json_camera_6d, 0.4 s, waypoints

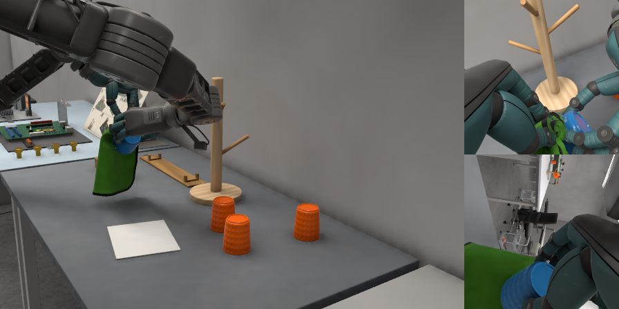R -241 -41 1153, -48 25 84, -87 1 -50, 42, tips 16 16 124, 22 73 126, 3 73 126, -12 63 121. L -256 -83 1182, 16 99 -2, -86 13 -50, 2, tips 16 -33 125, 22 -51 126, 4 -49 126, -12 -47 122. Base. Camera 1262, 2 -96 -27
{"right": {"position": [-0.241, -0.041, 1.153], "rotation": [0.134, 0.969, -0.209, -0.868, 0.013, -0.496], "gripper": 0.042, "thumb": [0.016, 0.016, 0.124], "index": [0.022, 0.073, 0.126], "middle": [0.003, 0.073, 0.126], "ring": [-0.012, 0.063, 0.121]}, "left": {"position": [-0.256, -0.083, 1.182], "rotation": [0.492, -0.098, -0.865, -0.855, 0.130, -0.502], "gripper": 0.002, "thumb": [0.016, -0.033, 0.125], "index": [0.022, -0.051, 0.126], "middle": [0.004, -0.049, 0.126], "ring": [-0.012, -0.047, 0.122]}, "base": [0.000, 0.000, 0.000]}

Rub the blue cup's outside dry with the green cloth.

{"right": {"position": [-0.248, -0.039, 1.169], "rotation": [0.362, 0.930, -0.067, -0.801, 0.273, -0.532], "gripper": 0.027, "thumb": [0.017, 0.044, 0.117], "index": [0.021, 0.056, 0.122], "middle": [0.005, 0.063, 0.122], "ring": [-0.012, 0.062, 0.121]}, "left": {"position": [-0.256, -0.082, 1.182], "rotation": [0.492, -0.099, -0.865, -0.855, 0.130, -0.501], "gripper": 0.000, "thumb": [0.021, -0.079, 0.099], "index": [0.017, -0.022, 0.110], "middle": [0.005, -0.034, 0.117], "ring": [-0.012, -0.047, 0.122]}, "base": [0.000, 0.000, 0.000]}
